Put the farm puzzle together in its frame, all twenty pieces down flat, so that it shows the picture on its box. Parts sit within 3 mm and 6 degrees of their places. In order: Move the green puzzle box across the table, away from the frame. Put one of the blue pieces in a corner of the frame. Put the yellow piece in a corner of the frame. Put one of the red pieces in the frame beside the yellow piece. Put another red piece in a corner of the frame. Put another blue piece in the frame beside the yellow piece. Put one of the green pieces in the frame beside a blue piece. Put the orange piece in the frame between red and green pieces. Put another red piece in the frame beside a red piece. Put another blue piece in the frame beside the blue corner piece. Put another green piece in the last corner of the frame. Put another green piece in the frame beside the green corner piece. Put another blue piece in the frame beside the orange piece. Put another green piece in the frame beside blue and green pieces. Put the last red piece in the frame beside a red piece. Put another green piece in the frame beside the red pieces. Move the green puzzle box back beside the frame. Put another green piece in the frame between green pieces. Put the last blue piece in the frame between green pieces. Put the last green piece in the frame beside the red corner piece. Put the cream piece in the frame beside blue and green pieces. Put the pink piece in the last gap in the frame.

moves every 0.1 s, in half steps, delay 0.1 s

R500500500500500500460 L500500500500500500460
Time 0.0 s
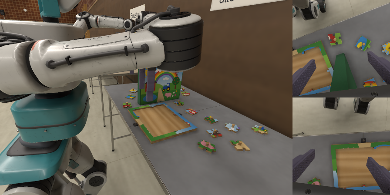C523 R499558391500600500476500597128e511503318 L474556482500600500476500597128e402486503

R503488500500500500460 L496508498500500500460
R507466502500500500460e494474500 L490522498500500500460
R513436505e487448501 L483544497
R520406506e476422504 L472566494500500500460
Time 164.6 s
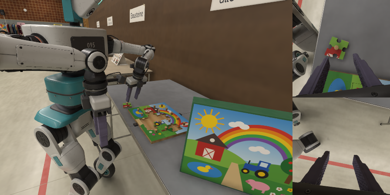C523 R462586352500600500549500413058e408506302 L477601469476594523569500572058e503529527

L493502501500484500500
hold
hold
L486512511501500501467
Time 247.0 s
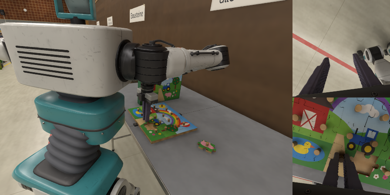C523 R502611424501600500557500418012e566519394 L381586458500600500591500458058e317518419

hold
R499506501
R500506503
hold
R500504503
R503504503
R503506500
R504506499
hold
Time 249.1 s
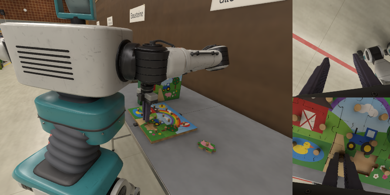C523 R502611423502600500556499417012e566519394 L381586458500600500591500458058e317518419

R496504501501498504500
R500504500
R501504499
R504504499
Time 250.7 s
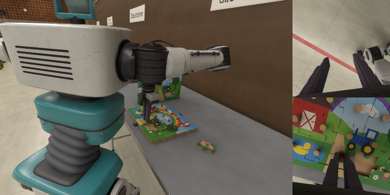C523 R503611424499600500557500418012e567519392 L381586458500600500591500458058e317518419

hold
R514506497
R516508496
R513508496
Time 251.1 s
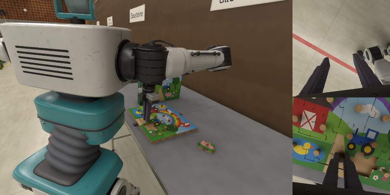C523 R503611424498600501557501418012e568519391 L381586458500600500591500458058e317518419

R507508496499502499500
R504510496
R503512497
R503512497499500501500
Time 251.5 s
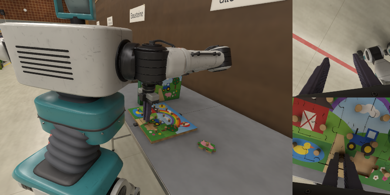C523 R503611424499600501557501418012e568520392 L381586458500600500591500458058e317518419

R503514497
hold
R500512497
R500510497
R500508497
R500506497
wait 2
R502504496
R503502494
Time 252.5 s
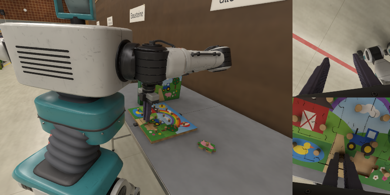C523 R503611424499600500557501418012e568520392 L381586458500600500591500458058e317518419

R503500492
R504500490499500499500
R506504492
R506506492
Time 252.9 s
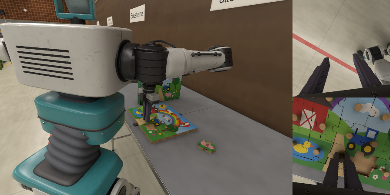C523 R503611423498600501557502418012e568520391 L381586458500600500591500458058e317518419

R506508492
R506510492
R507510490
R507508487
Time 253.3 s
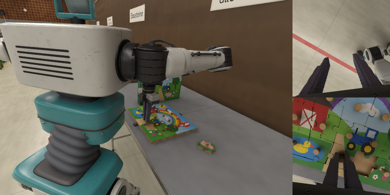C523 R503611423498600501557502418012e568520391 L381586458500600500591500458058e317518419

R506508486
R505508487
R502510490
R502508493
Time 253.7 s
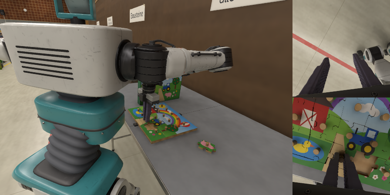C523 R503611423498600501557502418012e568520391 L381586458500600500591500458058e317518419

R500508494497500500500
R500508497
R499508499
R499508501
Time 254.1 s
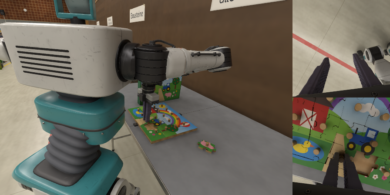C523 R503611423499600501557501418012e568520392 L381586458500600500591500458058e317518419

hold
R499506501
R497506500
hold
R496506501
R493506501
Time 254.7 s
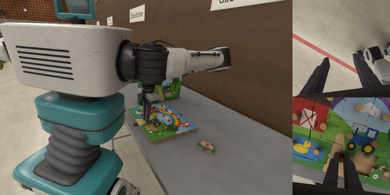C523 R503611423499600500557501418012e567520392 L381586458500600500591500458058e317518419

hold
R491506503
R490504504
R489504505
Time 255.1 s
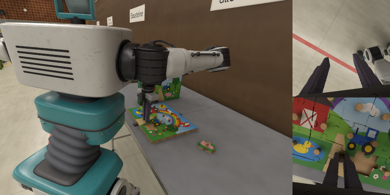C523 R502611423499600500557500418012e567520393 L381586458500600500591500458058e317518419

hold
R490506504
R493506504
R497506503500500503500
R499508501500500500500
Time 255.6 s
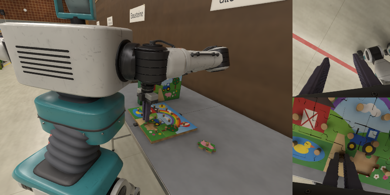C523 R502611424499600499557500418012e567520393 L381586458500600500591500458058e317518419

R500508500
R500510500499500499500
R501512499
hold
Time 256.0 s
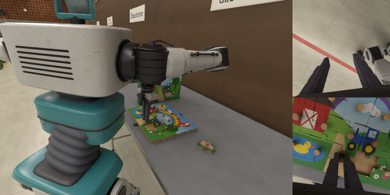C523 R502611424501600499557499418012e566520394 L381586458500600500591500458058e317518419

R501514499
hold
R501512499
R501510499
R501508499
hold
R501506499
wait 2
R501504501
R501502504
R501500504
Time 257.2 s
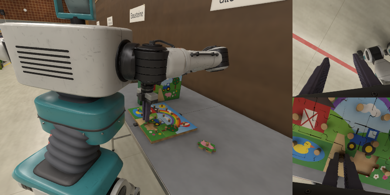C523 R502611424500600499558499418012e566520394 L381586458500600500591500458058e317518419

R501500507
R501504510
R501504510
R503506511
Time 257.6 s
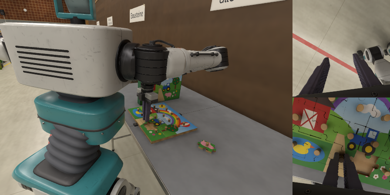C523 R502611424501600498558498418012e566520394 L381586458500600500591500458058e317518419

R504506513
R505504514
hold
R504506510503500500500
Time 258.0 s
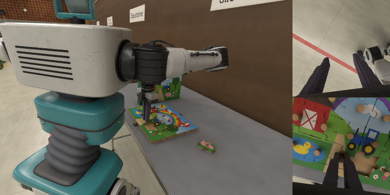C523 R503611424500600497558498419012e566520394 L381586458500600500591500458058e317518419

R504504507503498500500
R503504503
R501504499501498499500
R500504497
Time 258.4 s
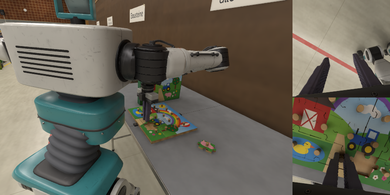C523 R503611424500600499559499419012e567520394 L381586458500600500591500458058e317518419

R502506496500500500500
R500506494500502500500
R500506500497504500500
R500508500
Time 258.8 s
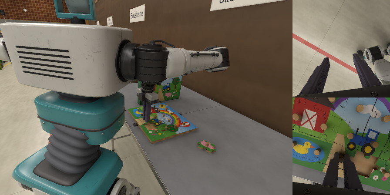C523 R503611424501600499558499419012e567520394 L381586458500600500591500458058e317518419

hold
R501508499500500500500
hold
R500506500
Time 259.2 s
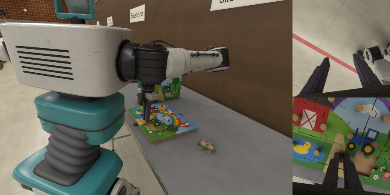C523 R503611424500600499558499418012e567520393 L381586458500600500591500458058e317518419

hold
hold
R501506499
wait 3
R503508497
R504506499
R506506497
R509508497
R507508496
R509506495
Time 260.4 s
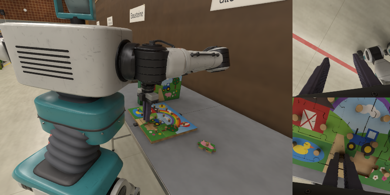C523 R503611424500600499558499419012e567520393 L381586458500600500591500458058e317518419

R511508495
R513508493
R511508492
R511508492
